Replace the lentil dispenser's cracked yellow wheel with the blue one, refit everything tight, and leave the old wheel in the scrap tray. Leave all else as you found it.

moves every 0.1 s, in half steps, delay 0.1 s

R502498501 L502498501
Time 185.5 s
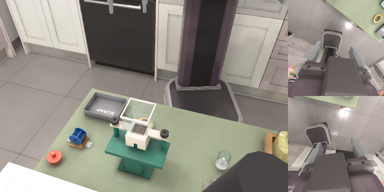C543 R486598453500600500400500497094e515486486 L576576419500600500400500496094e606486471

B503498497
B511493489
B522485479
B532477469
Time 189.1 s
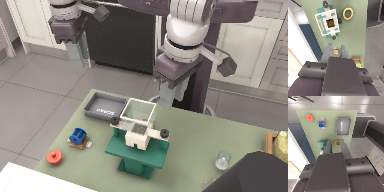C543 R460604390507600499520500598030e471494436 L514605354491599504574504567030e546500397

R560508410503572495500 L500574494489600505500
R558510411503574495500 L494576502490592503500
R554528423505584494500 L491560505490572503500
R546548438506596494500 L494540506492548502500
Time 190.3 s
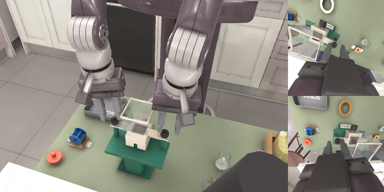C543 R479625364510599497599490496030e478516412 L513624353490599503599510489030e541514389

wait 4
R503496503 L501496502
hold
R501498502
hold
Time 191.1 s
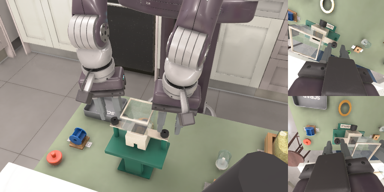C543 R479625365510599497599490496030e478516413 L513624353490599503599510489030e541514389

R502502499 L499504502500502500500
R510508497 L490514503
R512514498 L488518502500504500500
R508514500500504500500 L494514500499508502500
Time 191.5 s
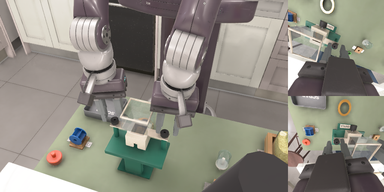C543 R480626364510599497599490496030e479517412 L511626353491599504599510488030e540515389

R502512501500508500500 L501510502499510502500
R502508501500508500500 L501508502498510501500
R501506502 L501504502498508501500
R500502500500502500500
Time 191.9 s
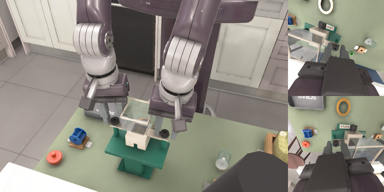C543 R481629364510599497599490492030e479519411 L511629353490599504598511481030e540517388

hold
R501498502
hold
R501498502500500500470 L501498502500500500470
hold
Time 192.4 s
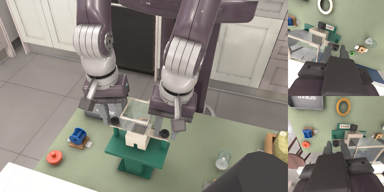C543 R480629364510599497599490491030e479519411 L511629353490599503597511480030e540517388

hold
hold
hold
hold
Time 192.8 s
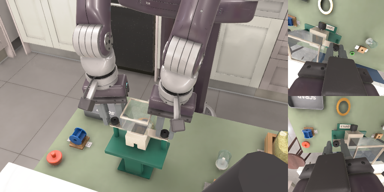C543 R480629364510599497599490491022e479519411 L511629353490599503597511480020e540517388

hold
hold
R502498501498484501500 L502500501502484499500
R502498501496456501500 L502500501504456499500
R502498501492426502500 L502500501508426498500
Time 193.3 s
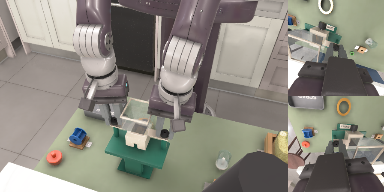C543 R480629364510599497599490495020e479519411 L511629353490599503598511484020e540517388

R502498501488404502500 L502500501511402496500
R502498501488392502500 L504500501511390496500
R502498501489388504500 L504500501511388496500
R502498501489388504500 L504500501513386496500
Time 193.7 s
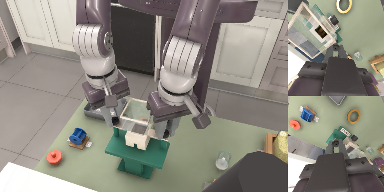C543 R480629364510599497582493557020e479519411 L510629353489599503588508547020e540517388

R502498501489388504500 L505500503513386494500
R502498501489388504500 L507500502513386494500
R503498503487388504500 L507500502513386494500
R503498503486388502500 L507500504515386495500
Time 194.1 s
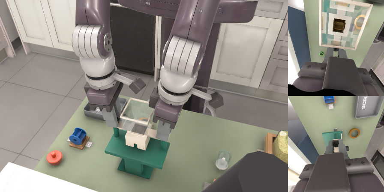C543 R480629364510599498515501599019e479520411 L510629353489599502526501597019e540517388

R503498503486388502500 L506500505515386495500
R503498503486388502500 L506498505515386495500
R503498503486388502500 L506498505515388495500
R503498503486388502500 L506498505516388497500
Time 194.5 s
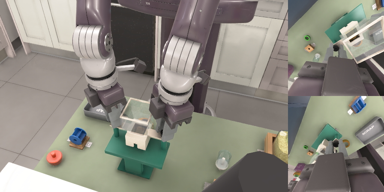C543 R480629363510599498446507584020e479520411 L510629353489599502456494590020e539517388

R503498503485388500500 L506498505516386497500
R503498503487388500500 L506498505516386499500
R503498503487388500500 L504498505515386500500
R503498503488388502500 L504498505515386500500
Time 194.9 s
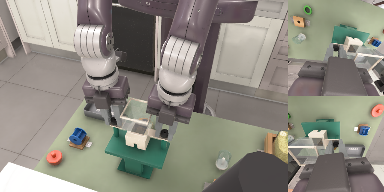C543 R480629363509600497401509508020e480520412 L511629353491600502402491519020e539517388

R501498504488388502500 L504498505514386498500
R501498504488388502500 L504498505512386498500
R501498504489388504500 L504498505511386496500
R501498504489388504500 L504498505513386496500
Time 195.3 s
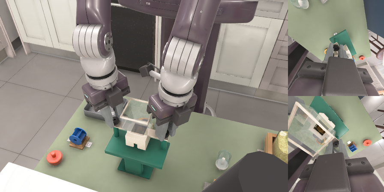C543 R480629363511599497427506432020e479521412 L511629353490599503420493440020e539517388

R501498504489388504500 L504500505513386496500
R501498504487388504500 L504500505513386496500
R501498504485388505500 L502500506513388496500
R501498502485388505500 L501498504515388495500
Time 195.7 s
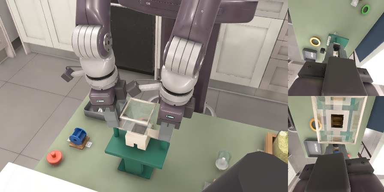C543 R480629364511599498500498400019e479521413 L511629353489599502490501401019e539517388

R501498502486388502500 L501498504515388495500
R501498502486394502500 L501498504513394496500
R501498502486408502500 L501498504512408498500
R502498501489434499500 L503498503510434499500
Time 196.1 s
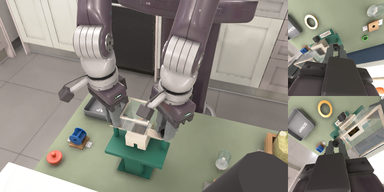C543 R480629364509600498572492431020e480522413 L511629353491600502564507424020e539517388

R502498501495468497500 L503498503507468502500
hold
hold
L502498501500500500500
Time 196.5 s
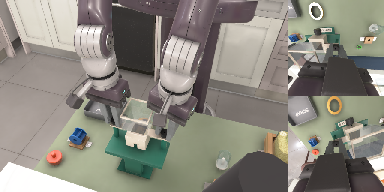C543 R480629364509600498589491455020e480522413 L511629353491600502584509446020e539517388

hold
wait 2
L501498502500500500500
hold
hold
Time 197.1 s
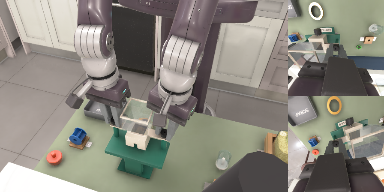C543 R480629364509600498589491455020e480522413 L511629353491600502584509447020e539517388

hold
R502498501498502499510 L502498501500502500510
R502498501498506499508 L502498501501508502508
R502498501499518496500 L502498501501520504500
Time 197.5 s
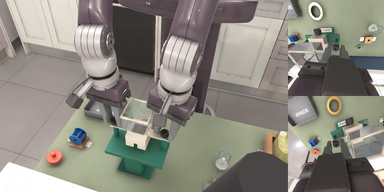C543 R480629364509600497588491454030e480522413 L511629353491600502583509446029e539517388

R501498502503552497500 L501500502497554503500
R499498502510586497500 L501500502492588502500
R501498502511604496500 L501498502490604503500
R501498502511608496500 L501496502489608504500
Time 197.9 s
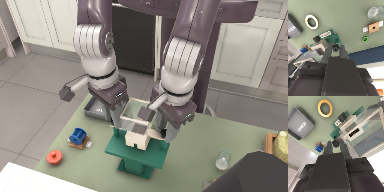C543 R480629364510599497559492420028e480521413 L511629353490599504550508414028e539517388

R501498502510608497500 L501498502489608505500
R501498502510606497500 L501498502489608505500
R500496500510606497500 L501498502489608504500
R500498500511608496500 L500498500489608504500
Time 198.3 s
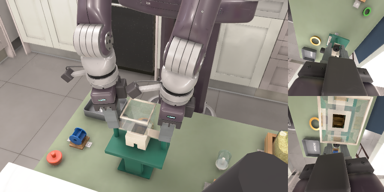C543 R480629364510599496485498401028e479521413 L511629353490599503474501403028e540517388

R501498502511608496500 L500498500489610504500
R501498502511606496500 L501498502489610504500
R501498502511606496500 L501498502489608504500
R501498502511608496500 L501498502489608504500
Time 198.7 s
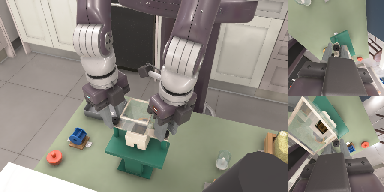C543 R480629364510599497420506441028e479520412 L511629353490599503413493451028e540517388

R501498502511608496500 L502498501490608503500
R502498501511606496500 L501498502490608503500
R501498502510606497500 L501498502489608504500
R501498502510608497500 L501498502489608504500
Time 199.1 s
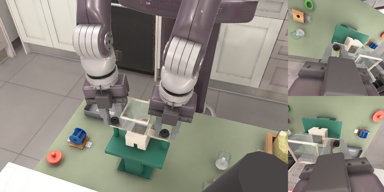C543 R480629364510599497402511515028e479520412 L511629353490599504405489528028e540518388

R501498502511608496500 L501498502489610504500
R501498502511608496500 L501498502489610504500
R501500502511606496500 L501498502489608504500
R501498502511606496500 L501498502489608504500
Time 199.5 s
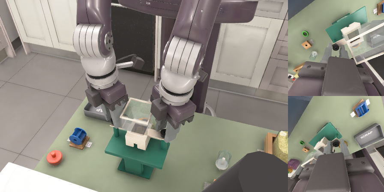C543 R480629364510599497434509575028e479520411 L511629353490599503446492584028e540518389

R501498502511608496500 L501498502489608504500
R501498502510608497500 L501498502489608504500
R501498502510608497500 L502500501489608504500
R500498500510606497500 L502500501489608504500
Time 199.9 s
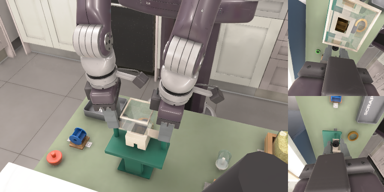C543 R480629364510599497517502599028e479519411 L511629353490599503531500595028e540518389

R500498500511606496500 L501498502489608504500
R501498502511608496500 L500498500489610504500
R501498502511608496500 L501498502489608504500
R502498501510604499500 L501498502489606504500
